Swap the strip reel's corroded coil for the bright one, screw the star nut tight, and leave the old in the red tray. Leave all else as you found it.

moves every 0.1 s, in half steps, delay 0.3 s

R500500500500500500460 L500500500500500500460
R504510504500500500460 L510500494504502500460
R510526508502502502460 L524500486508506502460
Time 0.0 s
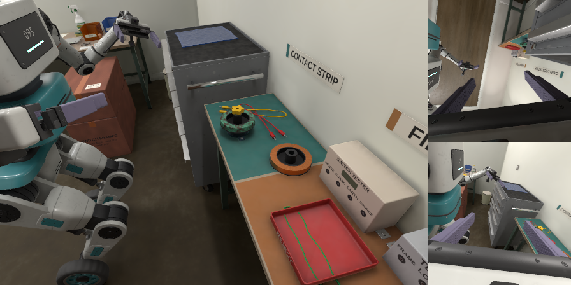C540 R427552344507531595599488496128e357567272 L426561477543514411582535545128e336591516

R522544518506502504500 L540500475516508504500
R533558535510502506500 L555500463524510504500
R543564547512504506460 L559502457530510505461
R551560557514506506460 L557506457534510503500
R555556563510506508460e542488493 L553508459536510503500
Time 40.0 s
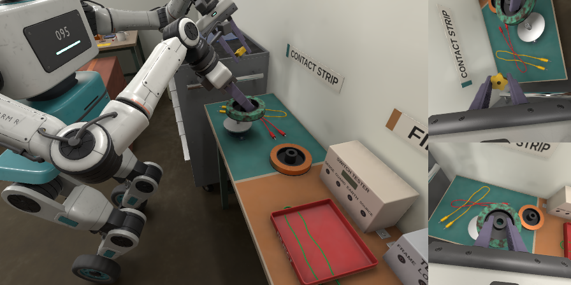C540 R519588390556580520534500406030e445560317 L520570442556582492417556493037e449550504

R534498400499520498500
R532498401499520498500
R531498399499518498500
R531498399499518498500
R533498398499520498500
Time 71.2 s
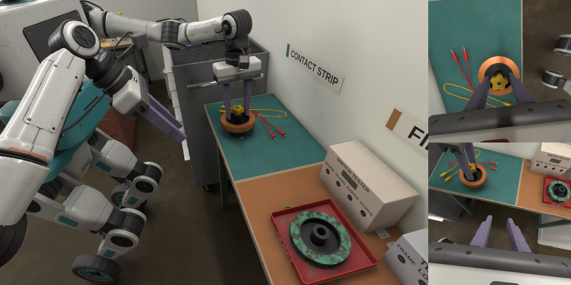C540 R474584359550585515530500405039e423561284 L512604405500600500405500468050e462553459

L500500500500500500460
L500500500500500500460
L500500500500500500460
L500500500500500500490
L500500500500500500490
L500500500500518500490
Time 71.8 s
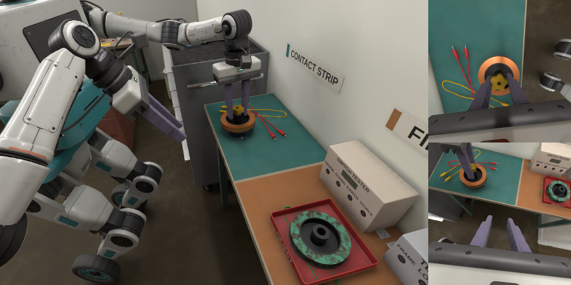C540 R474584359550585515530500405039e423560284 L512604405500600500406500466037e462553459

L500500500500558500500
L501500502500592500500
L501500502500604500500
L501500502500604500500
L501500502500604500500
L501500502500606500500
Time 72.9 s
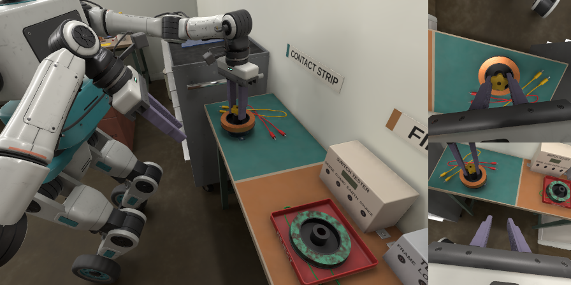C540 R474584359550585515530500405039e423560284 L512604405500600500452500588037e463549461

L502500499500604500500
L500500500500604500500
L500500500500606500500
L500500500500606500500
L500500500500604500500
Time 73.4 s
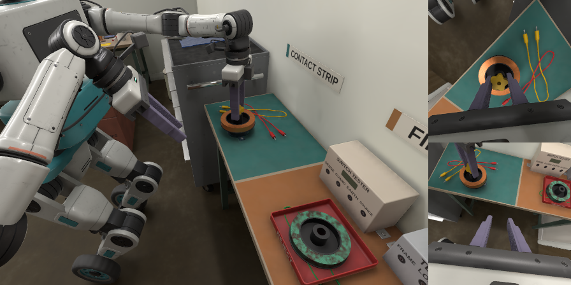C540 R474584359550585515530500405039e423560284 L512604405500600500548500588037e463546462

L499500498500604500500e499500498
L499500498500606500500
L499500498500606500500
L500500500500606500500
L500500500500604500500
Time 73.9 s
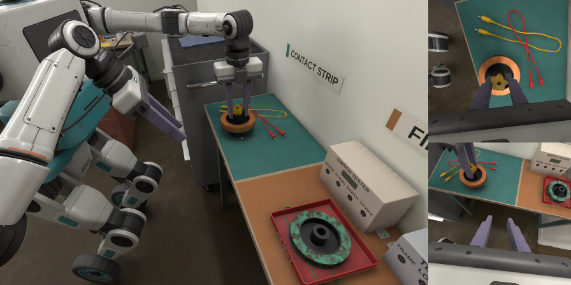C540 R474584359550585515530500405039e423560284 L512604405500600500600500506037e463544462

L500500500500604500500
L500500500500606500500
L498500501500606500500
L498500501500604500500
L498500501500604500500
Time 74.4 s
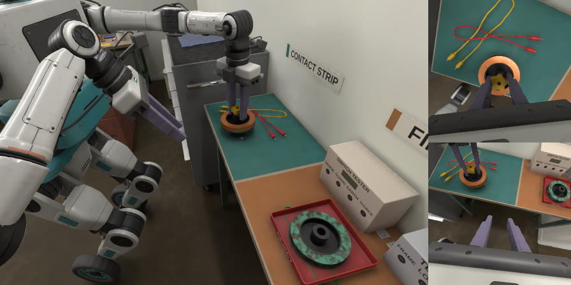C540 R474584359550585515530500405039e422560284 L512604405500600500558500419037e463543462

L498500501500606500500
L500500500500590500500
L500500500500546500500
L500500500500512500500
hold
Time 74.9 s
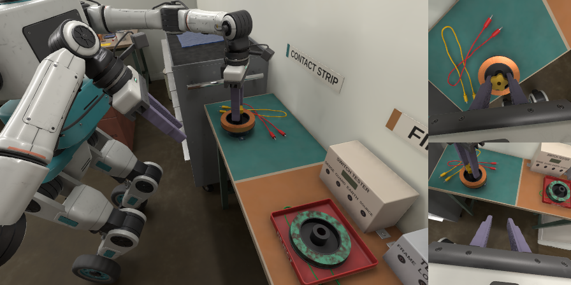C540 R474584359550585515530500405039e422560284 L512604405500600500462500408037e464541462

hold
L500500500500500500513
hold
hold
hold
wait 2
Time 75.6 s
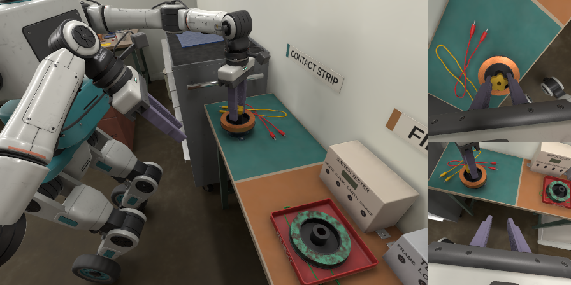C540 R474584359550585515530500405039e422560284 L512604405500600500443500418037e464541462

L500500500500484500500
L501500502500442500500
L501500502500408500500
L501500502500396500500e499514498
L500500500500396500500
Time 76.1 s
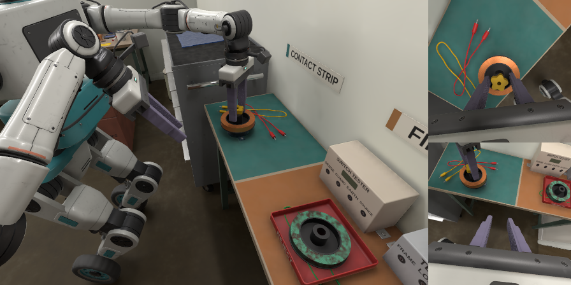C540 R474584359550585515530500405039e422560284 L512604405500600500453500412050e464541462

L499500498500396500500
L500498500500394500500
L500500500500394500500
L500502500500394500500
L500500500500396500500
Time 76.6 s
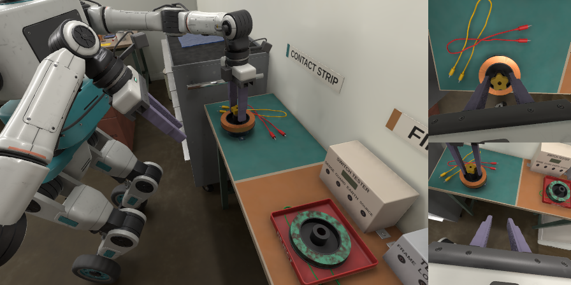C540 R474584359550585515530500405039e423560284 L512604405500600500548500412050e463543462

L500500500500396500500
L500500500500394500500
L500500500500394500500
L500500500500396500500
L500500500500396500500
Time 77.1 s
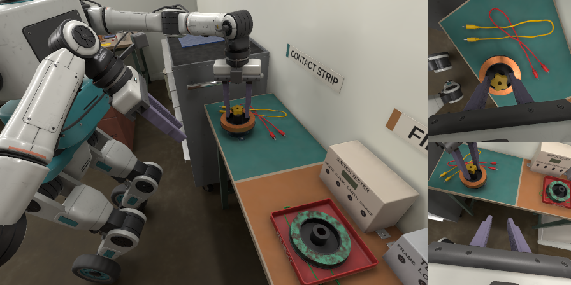C540 R474584359550585515530500405039e423560284 L512604405500600500600500494050e463544462

L500500500500394500500
L500500500500394500500
L500500500500396500500
L500500500502396499500e497512497
L500500500502396499500
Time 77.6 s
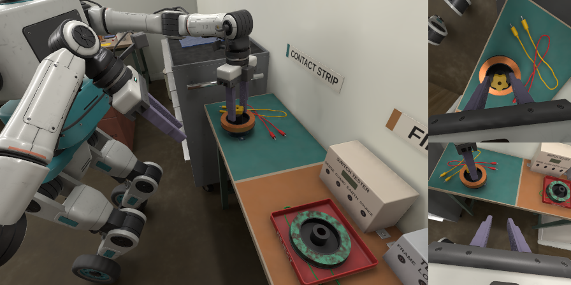C540 R474584359550585515530500405039e423560284 L512604405500600500557500582050e463546462

L500500500500394500500
L500500500500394500500
L500502500500396500500
L500500500500396500500
L500500500500394500500
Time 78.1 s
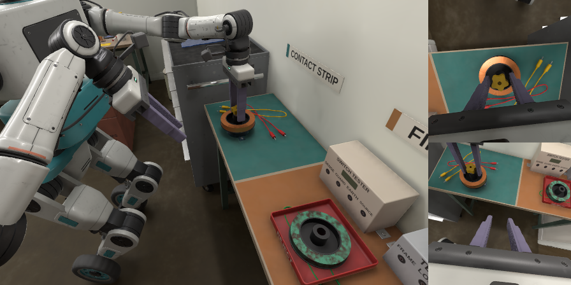C540 R474584359550585515530500405039e423560284 L512604405500600500461500592050e463548461

L500500500502394499500
L500500500501396502500
L502500499500396500500e497514490
L502500501500412500500
L500500500500452500500
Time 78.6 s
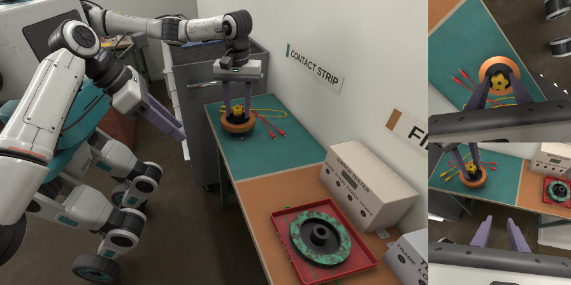C540 R474584359550585515530500405039e423560284 L512604405500600500400500506050e462551460

hold
L500500500
L500500500500502500460
L500500500500500500460
L500500500500500500460
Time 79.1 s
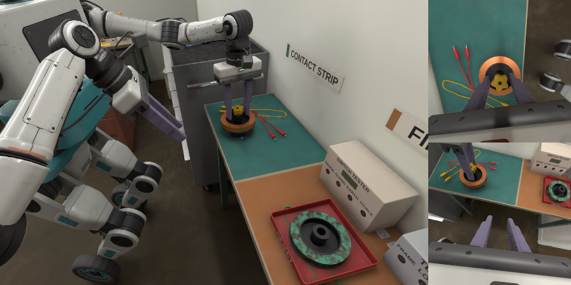C540 R474584359550585515530500405039e423560284 L512604405500600500406500466050e462553459

hold
L500500500500500500460
L500500500500500500490
L500500500500516500490
L500500500500554500490
L500500500500586500500
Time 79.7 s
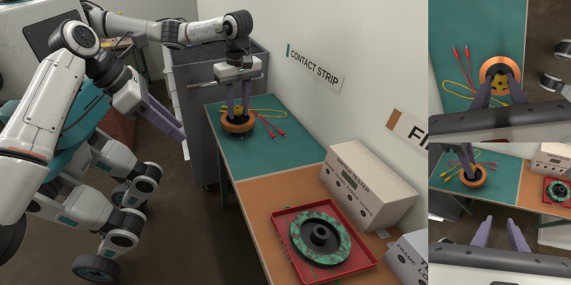C540 R474584359550585515530500405039e423560284 L512604405500600500406500466037e462553459

L500500500500596500500
L499500498500598500500
L499500498500598500500
L499500498500598500500
L500500500500598500500
